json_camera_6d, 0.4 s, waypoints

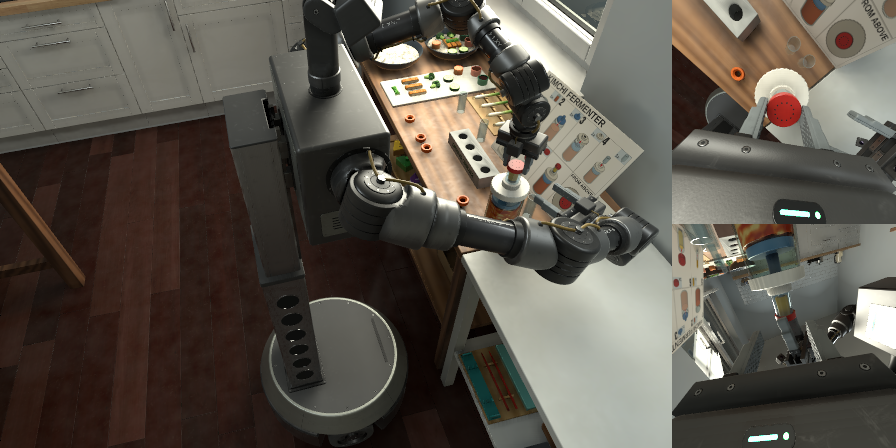R 539 -76 1219, -55 -60 58, -83 44 -34, 60. L 476 -155 1268, 17 56 81, 74 47 -48, 44. Base. Camera 1099, -5 -67 -74
{"right": {"position": [0.539, -0.076, 1.219], "rotation": [0.053, 0.672, 0.739, -0.832, 0.439, -0.339], "gripper": 0.060}, "left": {"position": [0.476, -0.155, 1.268], "rotation": [0.646, -0.686, 0.335, 0.744, 0.468, -0.477], "gripper": 0.044}, "base": [0.000, 0.000, 0.000]}

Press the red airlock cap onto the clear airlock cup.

{"right": {"position": [0.539, -0.076, 1.219], "rotation": [0.053, 0.672, 0.739, -0.832, 0.439, -0.339], "gripper": 0.060}, "left": {"position": [0.476, -0.156, 1.268], "rotation": [0.647, -0.681, 0.342, 0.744, 0.469, -0.475], "gripper": 0.062}, "base": [0.000, 0.000, 0.000]}
